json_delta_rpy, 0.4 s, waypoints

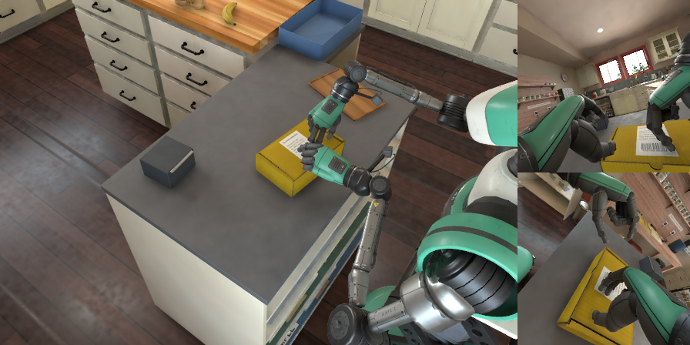R 514 -141 947, 5 -2 -100, 18 98 -1, 37, tips 15 21 125, 24 73 126, 6 73 125, -10 40 66, -21 39 59. L 487 -3 1009, 75 -21 -63, -67 -27 -70, 29, tips 15 -16 124, 15 -78 125, 7 -43 74, -10 -40 66, -22 -39 59. Base. Camera 125 715 1871, 39 -52 -76, -81 -59 0

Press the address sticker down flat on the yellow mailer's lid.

{"right": {"position": {"x": 3.6, "y": 25.2, "z": 13.6}, "rotation": {"roll": -0.4, "pitch": 0.1, "yaw": -1.5}, "grip": 0.38, "thumb": {"thumb_x": -0.1, "thumb_y": 0.2, "thumb_z": 0.0}, "index": {"index_x": -0.5, "index_y": -0.6, "index_z": -0.6}, "middle": {"middle_x": 0.1, "middle_y": 0.4, "middle_z": 0.8}, "ring": {"ring_x": -0.1, "ring_y": 0.1, "ring_z": -0.4}, "little": {"little_x": 0.4, "little_y": 0.1, "little_z": -0.3}}, "left": {"position": {"x": 18.4, "y": 92.6, "z": 21.4}, "rotation": {"roll": 13.2, "pitch": 1.0, "yaw": -6.9}, "grip": 0.33, "thumb": {"thumb_x": 0.1, "thumb_y": 1.8, "thumb_z": 0.0}, "index": {"index_x": 0.1, "index_y": -1.2, "index_z": -0.1}, "middle": {"middle_x": 0.0, "middle_y": 0.0, "middle_z": -0.4}, "ring": {"ring_x": 0.0, "ring_y": 0.0, "ring_z": 0.1}, "little": {"little_x": 0.6, "little_y": -0.1, "little_z": -0.5}}, "base": {"forward": 0.1, "left": 0.0, "turn_left": 0.0}}
